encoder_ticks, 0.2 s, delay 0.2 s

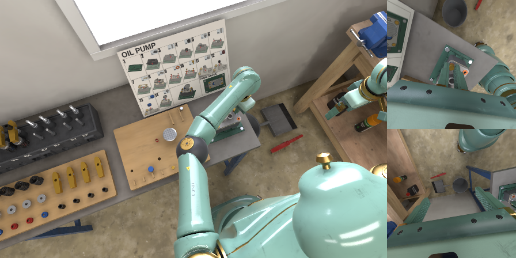R joints 59 93 -39 135 141 -120 84, 310 -381 235, 0 0 -100, 0 100 0, 110. L joints 80 -12 -78 55 103 -113 -154, 505 -96 91, 0 1 -100, -97 -26 -1, 12. Torso joints 328. Base. Camera 189 211 953, 33 -13 -94, -38 -93 0
2714,3108,1600,3579,3648,685,3001,110,2954,1914,1157,2669,3225,768,294,12,328,0,0,2048

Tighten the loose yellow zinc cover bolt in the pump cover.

2715,3108,1601,3579,3649,684,3001,110,2957,1914,1151,2667,3228,773,284,7,327,0,0,2048
